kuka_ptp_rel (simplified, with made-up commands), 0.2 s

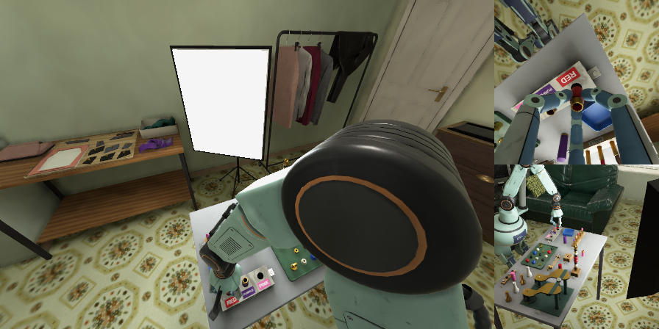R joints -36 16 130 -14 26 11, 267 213 67, 0 0 -100, 80 60 0, 17, tips 0 -16 146, 14 8 146, -15 8 146. Torso joints 194. Base. Camera 62 192 709, 79 -16 -59, -20 -98 0

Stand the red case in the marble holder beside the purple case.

PTP_REL {A1 0.06, A2 1.04, A3 0.13, A4 -0.58, A5 -1.14, A6 0.59}
GRIP(2.0)
